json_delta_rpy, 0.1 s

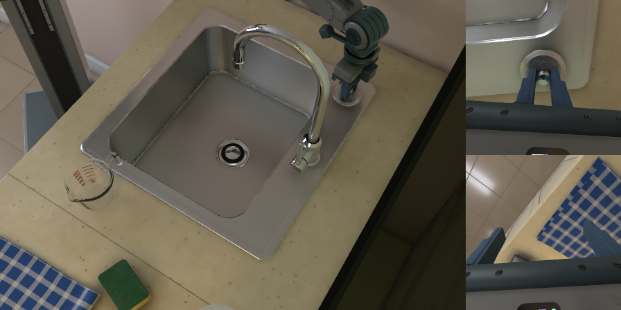R 725 -239 1084, 0 0 -100, 0 100 0, 110. L 502 755 984, 0 1 -100, -57 82 1, 19. Camera 1224 318 2055, -49 11 -87, 21 98 0

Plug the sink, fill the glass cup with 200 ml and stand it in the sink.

{"right": {"position": {"x": -0.2, "y": -0.3, "z": 0.1}}, "left": {"position": {"x": 2.3, "y": -22.6, "z": 5.3}, "rotation": {"roll": -0.2, "pitch": -0.3, "yaw": -0.5}, "grip": 0.00}}
